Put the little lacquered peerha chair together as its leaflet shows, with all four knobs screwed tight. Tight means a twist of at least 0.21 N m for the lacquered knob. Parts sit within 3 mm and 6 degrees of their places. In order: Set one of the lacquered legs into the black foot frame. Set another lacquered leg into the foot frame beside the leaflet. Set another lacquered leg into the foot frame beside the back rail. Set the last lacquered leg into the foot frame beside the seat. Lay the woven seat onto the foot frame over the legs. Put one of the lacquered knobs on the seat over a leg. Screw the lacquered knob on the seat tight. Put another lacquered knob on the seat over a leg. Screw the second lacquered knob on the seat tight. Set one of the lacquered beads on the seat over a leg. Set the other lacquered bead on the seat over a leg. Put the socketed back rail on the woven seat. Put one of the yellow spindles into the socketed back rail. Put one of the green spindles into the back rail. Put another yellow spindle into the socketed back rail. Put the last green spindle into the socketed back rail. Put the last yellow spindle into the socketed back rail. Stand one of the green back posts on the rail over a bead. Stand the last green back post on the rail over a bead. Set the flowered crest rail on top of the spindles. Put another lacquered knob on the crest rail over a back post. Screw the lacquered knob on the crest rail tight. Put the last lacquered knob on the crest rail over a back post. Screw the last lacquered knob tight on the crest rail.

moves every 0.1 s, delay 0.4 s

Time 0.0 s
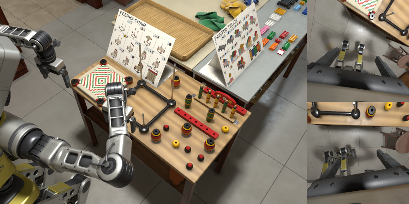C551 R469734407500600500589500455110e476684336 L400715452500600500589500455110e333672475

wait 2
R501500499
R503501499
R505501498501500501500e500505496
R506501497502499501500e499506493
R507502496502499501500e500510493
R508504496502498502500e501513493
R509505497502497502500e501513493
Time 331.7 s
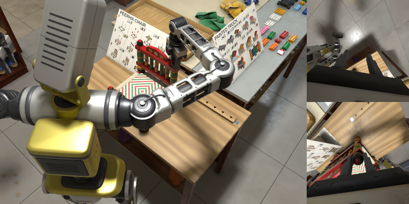C551 R528719480500600500522500402031e560666415 L350706465500600500502500600054e312664405

R500500500500519500500
R500500500500520500500
R500500500500525500500e500498500
R500500500500529500500
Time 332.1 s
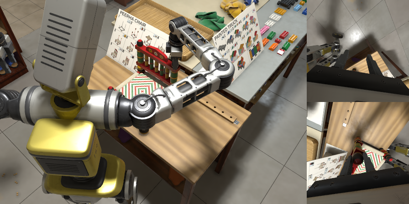C551 R528719480500600500486500401031e560666415 L350706465500600500502500600054e312664405

R500500500500521500500
R500500500500509500500
hold
hold
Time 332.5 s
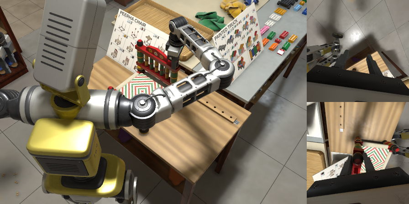C551 R528719480500600500454500411031e560666415 L350706465500600500502500600054e312664405

R500500500500501500513
hold
hold
hold
R501495499
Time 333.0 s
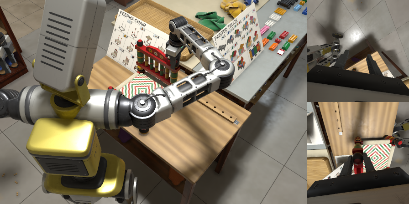C551 R528719480500600500448500415031e560666415 L350706465500600500502500600054e312664405

R502485498
R509479492
R521480481
R531486472
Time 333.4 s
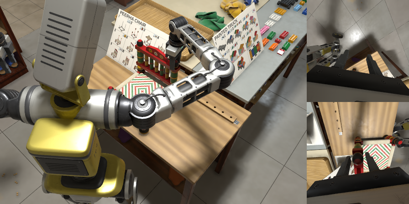C551 R528718480501600500447500415044e560666415 L350706465500600500502500600054e312664405

R536491468
R537494467
R535495468
R530496473
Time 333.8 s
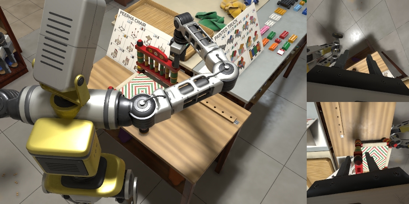C551 R536710473500600500447500415044e564665407 L350706465500600500502500600054e312664405

R522497480
R513498488
hold
hold
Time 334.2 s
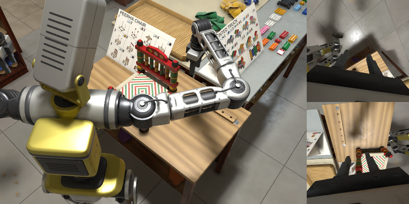C551 R550708459500600500447500415044e568667391 L350706465500600500502500600054e312664405

hold
hold
R501500500
hold
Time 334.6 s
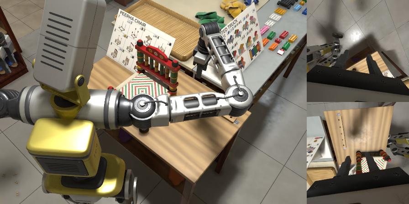C551 R554708456500600500447500415044e569668388 L350706465500600500502500600054e312664405

R500500500
hold
hold
hold
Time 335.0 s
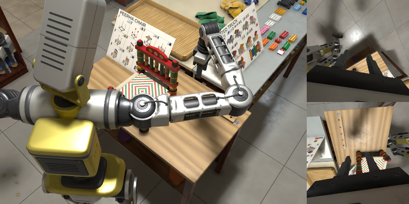C551 R554708456500600500447500415044e569668388 L350706465500600500502500600054e312664405

hold
hold
hold
hold
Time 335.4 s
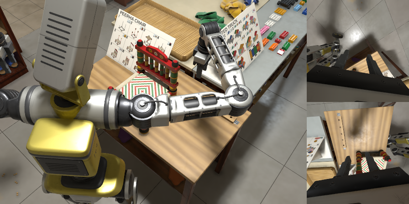C551 R554708456500600500447500415044e569668388 L350706465500600500502500600054e312664405

done
